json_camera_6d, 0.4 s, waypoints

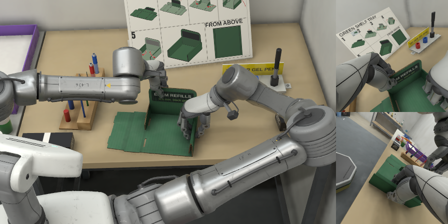R 78 64 1483, 0 71 70, -99 -11 11, 8, tips 17 43 134, 26 66 137, 7 67 138, -12 67 132. L -20 -58 1506, 22 71 67, -22 71 -67, 0, tips 18 -45 133, 25 -58 136, 7 -57 134, -12 -56 131. Base. Camera 1107, -3 -71 -70
{"right": {"position": [0.078, 0.064, 1.483], "rotation": [-0.154, 0.695, -0.702, -0.988, -0.107, 0.111], "gripper": 0.008, "thumb": [0.017, 0.043, 0.134], "index": [0.026, 0.066, 0.137], "middle": [0.007, 0.067, 0.138], "ring": [-0.012, 0.067, 0.132]}, "left": {"position": [-0.020, -0.058, 1.506], "rotation": [0.950, -0.001, -0.313, -0.221, 0.707, -0.672], "gripper": 0.000, "thumb": [0.018, -0.045, 0.133], "index": [0.025, -0.058, 0.136], "middle": [0.007, -0.057, 0.134], "ring": [-0.012, -0.056, 0.131]}, "base": [0.000, 0.000, 0.000]}

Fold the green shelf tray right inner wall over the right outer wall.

{"right": {"position": [0.079, 0.064, 1.485], "rotation": [-0.160, 0.695, -0.701, -0.987, -0.112, 0.114], "gripper": 0.000, "thumb": [0.021, 0.064, 0.125], "index": [0.024, 0.056, 0.133], "middle": [0.006, 0.058, 0.133], "ring": [-0.012, 0.055, 0.127]}, "left": {"position": [-0.019, -0.050, 1.512], "rotation": [0.951, 0.000, -0.310, -0.221, 0.699, -0.680], "gripper": 0.000, "thumb": [0.023, -0.081, 0.113], "index": [0.021, -0.034, 0.124], "middle": [0.006, -0.046, 0.129], "ring": [-0.011, -0.050, 0.129]}, "base": [0.000, 0.000, 0.000]}
